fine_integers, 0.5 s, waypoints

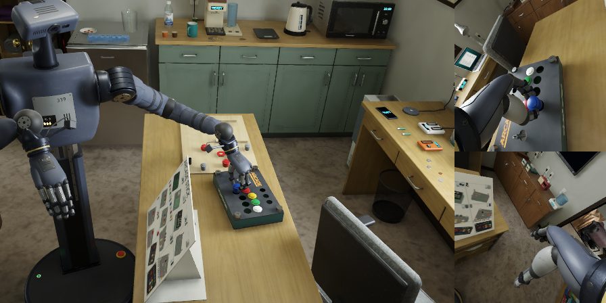R 500 -34 352, 0 0 -100, 97 26 0, 96, tips 15 -12 123, 21 106 124, 4 106 125, -13 107 122, -28 104 102. L 305 613 89, 0 0 -100, -92 -39 0, 27, tips 14 -24 124, 24 -66 125, 6 -66 125, -10 -42 56, -22 -42 51. Base. Camera 1470 -32 1130, -74 38 -55, 41 91 7
49973,-3405,35222,19096,24911,39,9600,1495,-1206,12306,2111,10565,12424,395,10632,12532,-1254,10668,12163,-2814,10436,10223,30517,61292,8942,-26192,17320,-17,2713,1449,-2396,12432,2419,-6620,12549,559,-6598,12539,-1049,-4211,5616,-2194,-4158,5067,0,0,0

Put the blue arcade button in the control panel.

49971,-3408,35223,19096,24912,39,9600,1492,-1200,12307,2112,10562,12425,393,10631,12533,-1256,10666,12164,-2815,10434,10224,30489,61308,6814,-26188,17306,-17,1251,1606,-4169,12024,2255,-5719,12242,545,-5707,12236,-1071,-4233,5602,-2121,-4080,5129,-5,4,3
